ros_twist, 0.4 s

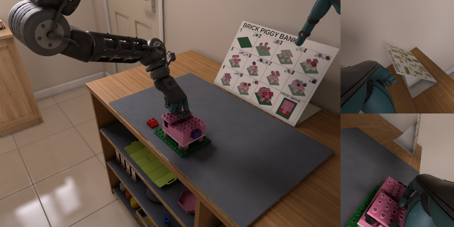R 107 -137 91, 2 0 -100, 100 0 2, 20, tips 17 23 107, 17 70 108, 6 45 63, -10 43 56. L 459 -29 406, 0 0 -100, -100 0 0, 96, tips 15 12 123, 21 -106 124, 4 -106 125, -13 -107 122. Base. Camera 680 -590 614, -66 49 -58, 60 80 -1

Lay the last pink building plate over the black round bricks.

right_twist: {linear: {x: 0.004, y: 0.005, z: -0.005}, angular: {x: 0.01, y: 0.01, z: 0.07}}
right_gripper: {position: 0.005}
right_thumb: {thumb_x: 0.000, thumb_y: 0.000, thumb_z: 0.000}
right_index: {index_x: 0.000, index_y: 0.000, index_z: 0.000}
right_middle: {middle_x: 0.000, middle_y: 0.000, middle_z: 0.000}
right_ring: {ring_x: 0.000, ring_y: 0.000, ring_z: 0.000}
left_twist: {linear: {x: 0.000, y: 0.000, z: 0.000}, angular: {x: 0.00, y: 0.00, z: 0.00}}
left_gripper: {position: 0.096}
left_thumb: {thumb_x: 0.000, thumb_y: 0.000, thumb_z: 0.000}
left_index: {index_x: 0.000, index_y: 0.000, index_z: 0.000}
left_middle: {middle_x: 0.000, middle_y: 0.000, middle_z: 0.000}
left_ring: {ring_x: 0.000, ring_y: 0.000, ring_z: 0.000}
cmd_vel: {linear: {x: 0.000, y: 0.000}, angular: {z: 0.000}}
